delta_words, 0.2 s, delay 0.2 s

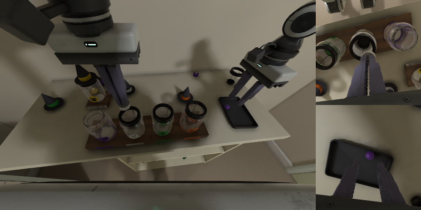R 323 324 286, 0 100 0, -17 0 99, 36. L -99 218 190, -1 100 1, -100 -1 -2, 5. Base. Head 0 52. Camera 1308, 0 79 61, 100 0 0

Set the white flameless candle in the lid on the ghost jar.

R right 0 tipaway 0 L right 9 down 2 near 18 tipnear 1 close 5 B500500500 E499499
